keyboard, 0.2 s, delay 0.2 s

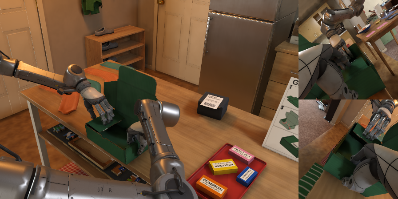R -27 668 765, 0 100 0, -76 0 64, 5, tips 17 41 133, 25 62 136, 6 62 133, -11 62 132. L -186 632 902, 30 92 -26, -68 40 61, 64, tips 12 -11 134, 25 -91 135, 6 -92 135, -11 -91 132. Base. Camera 700, 1 50 86, 100 -3 0

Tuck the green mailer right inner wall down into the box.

R> x5 L> d1 f8 i3 j4 x5 thumb 0 2 0 index 0 -2 1 ring 0 2 0
